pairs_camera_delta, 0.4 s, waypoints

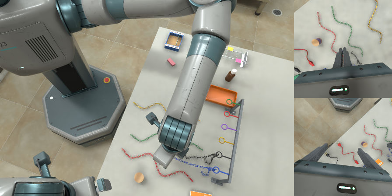R -176 272 558, 0 40 92, 94 -32 14, 128. L 80 196 693, 5 45 89, 62 -72 33, 5. Camera 797, -1 -40 -92

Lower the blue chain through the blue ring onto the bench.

R: position x=+0 y=+0 z=+0 rotation rx=+0.0 ry=+0.1 rz=+0.0 | L: position x=+42 y=+36 z=+47 rotation rx=+3.0 ry=-2.3 rz=+0.9 grip=-5
